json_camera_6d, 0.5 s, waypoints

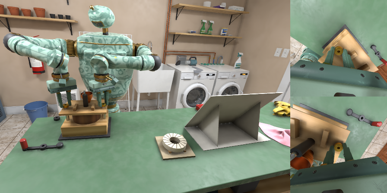R -384 36 719, -6 92 39, -72 23 -66, 27. L -211 34 751, -6 92 38, -72 23 -65, 26. Base. Camera 493, 6 -92 -39
{"right": {"position": [-0.384, 0.036, 0.719], "rotation": [0.691, 0.319, -0.648, -0.720, 0.228, -0.656], "gripper": 0.027}, "left": {"position": [-0.211, 0.034, 0.751], "rotation": [0.687, 0.316, -0.654, -0.724, 0.227, -0.651], "gripper": 0.026}, "base": [0.000, 0.000, 0.000]}

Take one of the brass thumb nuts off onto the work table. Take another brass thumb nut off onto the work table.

{"right": {"position": [-0.384, 0.037, 0.719], "rotation": [0.950, -0.065, 0.304, 0.305, 0.387, -0.870], "gripper": 0.000}, "left": {"position": [-0.211, 0.034, 0.752], "rotation": [0.953, -0.065, 0.297, 0.298, 0.385, -0.873], "gripper": 0.000}, "base": [0.000, 0.000, 0.001]}
